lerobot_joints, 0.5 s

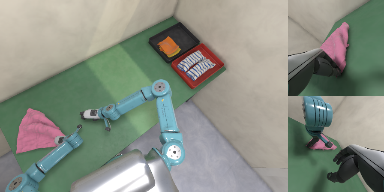R joints 93 32 -114 113 25 -33 69, 459 1 932, 15 19 -97, 60 76 24, 40, tips 15 19 124, 21 74 125, 4 75 125. L joints 55 31 -84 105 24 -109 129, 430 193 815, 0 0 -100, -53 -85 0, 0, tips 13 -43 125, 17 -50 125, 5 -48 125. Torso joints 334. Base. Camera 124 -39 1939, 28 -30 -91, -51 -85 13
{"right_j1.pos": 93.2, "right_j2.pos": 31.7, "right_j3.pos": -114.1, "right_j4.pos": 113.3, "right_j5.pos": 25.1, "right_j6.pos": -32.6, "right_j7.pos": 69.2, "right_grip.pos": 42, "right_thumb_x.pos": 15.0, "right_thumb_y.pos": 19.4, "right_thumb_z.pos": 124.5, "right_index_x.pos": 21.2, "right_index_y.pos": 74.2, "right_index_z.pos": 125.4, "right_middle_x.pos": 4.0, "right_middle_y.pos": 74.7, "right_middle_z.pos": 125.0, "left_j1.pos": 55.2, "left_j2.pos": 30.9, "left_j3.pos": -84.3, "left_j4.pos": 105.1, "left_j5.pos": 24.1, "left_j6.pos": -108.8, "left_j7.pos": 128.9, "left_grip.pos": 0, "left_thumb_x.pos": 12.5, "left_thumb_y.pos": -42.7, "left_thumb_z.pos": 125.3, "left_index_x.pos": 17.4, "left_index_y.pos": -50.1, "left_index_z.pos": 125.2, "left_middle_x.pos": 4.9, "left_middle_y.pos": -48.3, "left_middle_z.pos": 125.3, "t1.pos": 333.9, "forward.pos": 0.0, "left.pos": 0.0, "turn_left.pos": 0.0}

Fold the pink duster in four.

{"right_j1.pos": 96.7, "right_j2.pos": 27.9, "right_j3.pos": -117.0, "right_j4.pos": 110.7, "right_j5.pos": 31.2, "right_j6.pos": -29.8, "right_j7.pos": 66.4, "right_grip.pos": 48, "right_thumb_x.pos": 15.0, "right_thumb_y.pos": 16.4, "right_thumb_z.pos": 124.5, "right_index_x.pos": 21.3, "right_index_y.pos": 77.2, "right_index_z.pos": 125.4, "right_middle_x.pos": 4.0, "right_middle_y.pos": 77.7, "right_middle_z.pos": 125.0, "left_j1.pos": 59.5, "left_j2.pos": 36.4, "left_j3.pos": -84.2, "left_j4.pos": 112.3, "left_j5.pos": 26.6, "left_j6.pos": -108.3, "left_j7.pos": 123.6, "left_grip.pos": 33, "left_thumb_x.pos": 15.5, "left_thumb_y.pos": -19.6, "left_thumb_z.pos": 124.2, "left_index_x.pos": 19.0, "left_index_y.pos": -74.2, "left_index_z.pos": 125.2, "left_middle_x.pos": 3.6, "left_middle_y.pos": -78.2, "left_middle_z.pos": 127.2, "t1.pos": 333.9, "forward.pos": 0.0, "left.pos": -0.1, "turn_left.pos": 0.0}
